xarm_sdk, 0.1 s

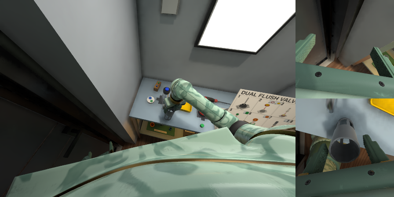R 326 -213 120, 0 0 -100, 7 -100 0, 70. L 211 242 24, 76 20 -61, 25 -97 0, 110. Base. Camera 92 -15 670, 53 -11 -84, -21 -98 0
right.set_servo_cartesian([326.2, -213.2, 120.2, -179.8, 0.0, 4.1])
right.set_gripper_position(540)
left.set_servo_cartesian([210.7, 241.7, 23.7, -179.5, -52.1, 14.3])
left.set_gripper_position(850)
base.move(0.0, 0.0, 0.0)

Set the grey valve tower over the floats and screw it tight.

right.set_servo_cartesian([326.3, -213.2, 119.9, -179.8, 0.0, 4.6])
right.set_gripper_position(324)
left.set_servo_cartesian([210.8, 241.5, 23.6, -179.5, -52.2, 14.3])
base.move(0.1, -0.1, 0.0)
